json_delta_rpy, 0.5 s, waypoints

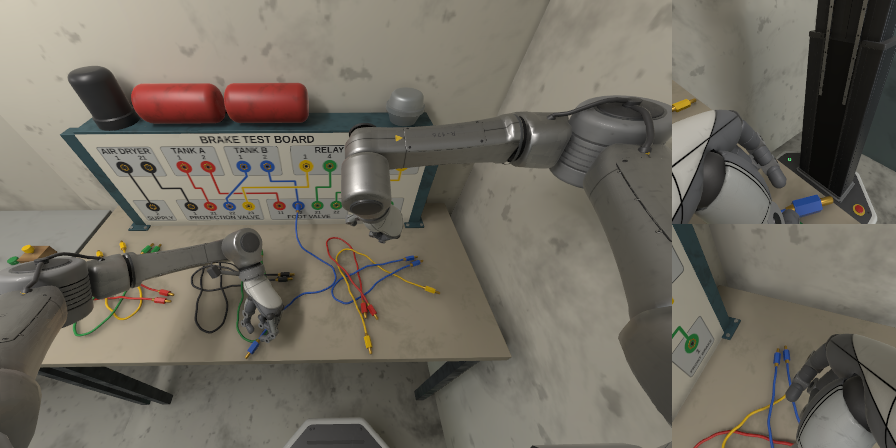R 553 -80 242, 44 35 -83, 0 -92 -40, 36, tips 13 14 126, 16 86 127, 7 47 80, -11 44 71. L 374 197 32, -49 28 -83, 49 87 0, 12, tips 17 -31 122, 18 -71 123, 7 -47 80, -11 -43 71. Base. Head -1 47. Camera 137 -1 702, 68 -1 -74, -1 -100 0

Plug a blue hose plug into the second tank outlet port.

{"right": {"position": {"x": -0.5, "y": 0.6, "z": 0.3}, "thumb": {"thumb_x": 0.0, "thumb_y": 0.1, "thumb_z": 0.0}, "index": {"index_x": 0.0, "index_y": 0.8, "index_z": -0.2}, "middle": {"middle_x": 0.0, "middle_y": 0.0, "middle_z": -0.1}, "ring": {"ring_x": 0.0, "ring_y": 0.0, "ring_z": 0.1}}, "left": {"position": {"x": -14.4, "y": 8.6, "z": -25.0}, "rotation": {"roll": -0.1, "pitch": 0.0, "yaw": 0.0}, "thumb": {"thumb_x": -0.1, "thumb_y": -0.2, "thumb_z": 0.0}, "index": {"index_x": -0.1, "index_y": 0.2, "index_z": 0.0}, "middle": {"middle_x": 0.0, "middle_y": -0.1, "middle_z": 0.2}, "ring": {"ring_x": 0.0, "ring_y": 0.0, "ring_z": 0.1}}, "base": {"forward": 0.1, "left": -0.2, "turn_left": 0.0}}
